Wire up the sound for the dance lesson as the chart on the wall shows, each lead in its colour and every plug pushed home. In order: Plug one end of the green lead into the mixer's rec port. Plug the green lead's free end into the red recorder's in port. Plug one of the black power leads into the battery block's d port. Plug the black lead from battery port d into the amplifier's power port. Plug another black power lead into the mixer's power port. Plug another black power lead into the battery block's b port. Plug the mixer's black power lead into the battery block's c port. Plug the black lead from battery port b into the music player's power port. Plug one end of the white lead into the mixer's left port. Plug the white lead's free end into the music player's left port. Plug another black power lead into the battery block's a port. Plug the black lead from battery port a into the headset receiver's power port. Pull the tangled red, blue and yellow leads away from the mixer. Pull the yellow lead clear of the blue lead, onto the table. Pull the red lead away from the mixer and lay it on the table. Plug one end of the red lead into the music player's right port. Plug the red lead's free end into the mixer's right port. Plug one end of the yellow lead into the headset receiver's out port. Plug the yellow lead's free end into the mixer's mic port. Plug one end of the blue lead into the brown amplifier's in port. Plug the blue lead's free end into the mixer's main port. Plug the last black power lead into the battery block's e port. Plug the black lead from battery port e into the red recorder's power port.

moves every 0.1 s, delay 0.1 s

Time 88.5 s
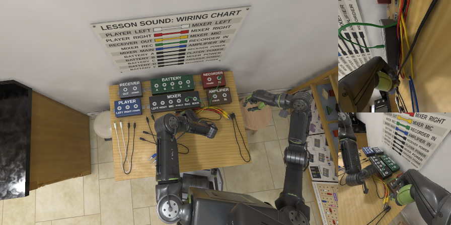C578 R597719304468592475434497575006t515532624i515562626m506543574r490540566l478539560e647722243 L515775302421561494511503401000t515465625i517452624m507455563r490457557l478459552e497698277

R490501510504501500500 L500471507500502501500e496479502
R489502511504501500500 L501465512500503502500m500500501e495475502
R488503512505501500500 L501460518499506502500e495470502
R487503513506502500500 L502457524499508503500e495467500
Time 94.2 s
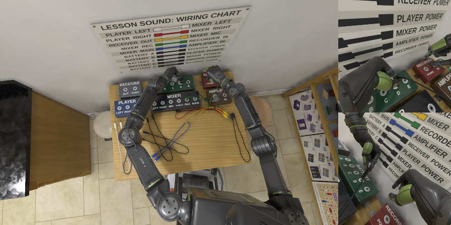C578 R552747359469588537444452567006t515532624i515562626m506543574r490540566l478539560e610720256 L515752357562579497496500400000t515463625i517450625m507456565r490458558l478459553e457702264

R493499480500512500500e509517490 L499501501
R491499476500515500500e502521487 L498501501
R488498472500518501500e495523485 L499501500
R487497470500521501500e489521486 L499501500
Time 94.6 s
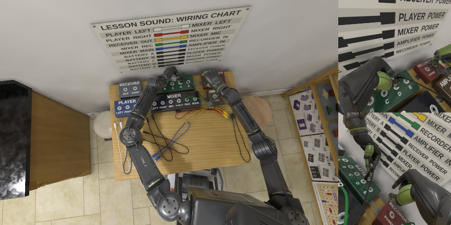C578 R549747352477588542456452576006t515532624i515562626m506543574r490540566l478539560e614727251 L514754358562579497496500400000t515463625i517450625m507456565r490458558l478459553e459703264

R488497472500520500500e486515490 L499500500
R490498476500518500500e486508494 L499500500
R493498482500514500500e489502498 L500500501
R495499486500510500500e493498502 L501500501
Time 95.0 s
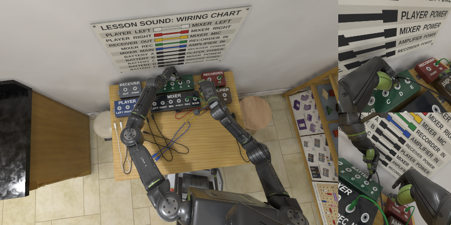C578 R544747340489587547480451585006t515532624i515562626m506543574r490540566l478539560e610735246 L513755359562579497496500400000t515463625i517450625m507456565r490458558l478459553e460703264

R498499492500506500500e496497503
hold
L500498498
hold
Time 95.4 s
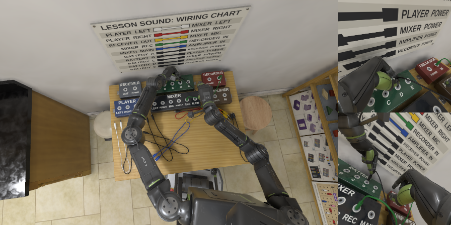C578 R543747337493587549489451586006t515532624i515562626m506543574r490540566l478539560e608735246 L514755360562579497496500400000t515463625i517450625m507456565r490458558l478459553e460704265

hold
hold
R501500499
hold
hold
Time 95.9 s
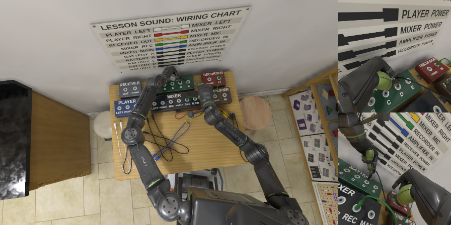C578 R543747337493587548489451587006t515532624i515562626m506543574r490540566l478539560e608735246 L513755359562579498496500400000t515463625i517450625m507456565r490458558l478459553e460704265

hold
L502498497
L503499496
hold
L501500498
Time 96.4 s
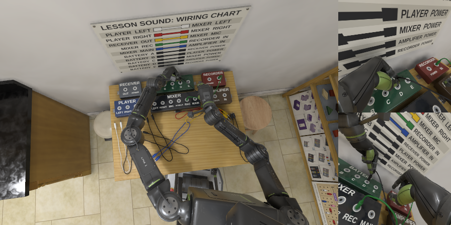C578 R543747337493587548489451587006t515532624i515562626m506543574r490540566l478539560e608735246 L514755359562579498496500400000t515463625i517450625m507456565r490458558l478459553e460704264

L501502498
L502503498
L502503498
L502502498
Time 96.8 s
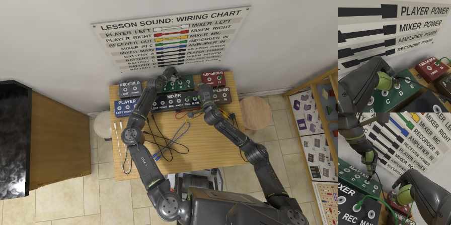C578 R543747337493587548489451587006t515532624i515562626m506543574r490540566l478539560e608735246 L514757359562579498496500400000t515463625i517450625m507456565r490458558l478459553e460705264

L502502497
Lt501489497i502511496
Lt501488496i502512495m500499499r500499499l500499499
Lt501486496i502514495
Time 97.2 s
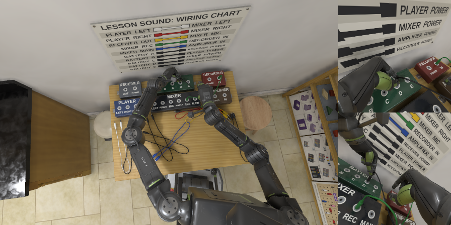C578 R543747337493587548489451587006t515532624i515562626m506543574r490540566l478539560e608735246 L514757359562579498496500400000t515463625i517450625m507456565r490458558l478459553e460705264

Lt501484495i503516494r499499498
L501502498t501483494i503517492m500500499
L501504497i503517493l501500499
L502505497
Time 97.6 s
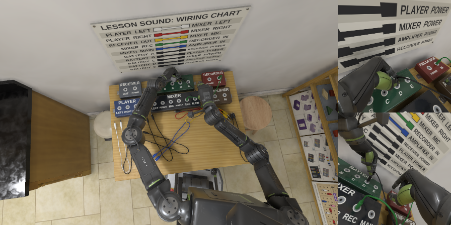C578 R543747337493587548489451587006t515532624i515562626m506543574r490540566l478539560e608735246 L514757359562579498496500400000t515462625i517450625m507455563r489457556l478458551e460705264

L502506496t501484494
L501507496i502515493
L500507497t500490497i501510496m500500501r500500501l500500501
L500507498i501509496m500501502r500501502l500501502
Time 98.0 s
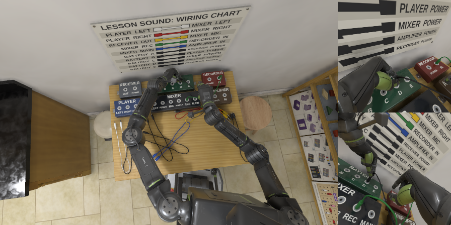C578 R543747337493587548489451586006t515532624i515562626m506543574r490540566l478539560e608735246 L515758358562578498496500400000t516463625i517451625m507455563r489457556l478458551e461706264

Lm500501503r500501503l501501503
Lm500501503
Lr500501502
L501506496m500500502l500500501
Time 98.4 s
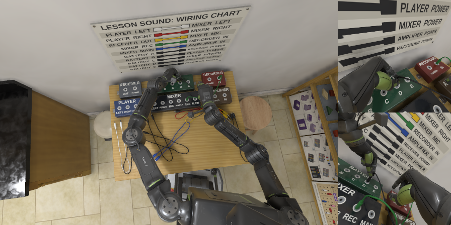C578 R543747337493587548489451586006t515532624i515562626m506543574r490540566l478539560e608735246 L514758359562578498496501400000t515462624i517449625m507456566r490458559l479460554e461706264

L501508496
L500510496
L500512495
L501513495
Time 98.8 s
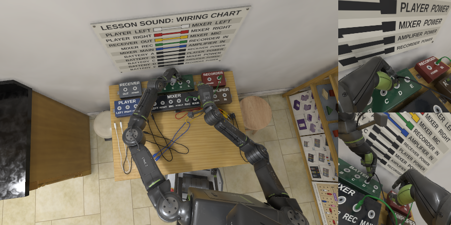C578 R543747337493587548489451586006t515532624i515562626m506543574r490540566l478539560e608735246 L514758359562578499497501400000t515462624i517449625m506456568r490459560l478460554e461706264

L501515495
L500516495
L500513496499501501500
hold
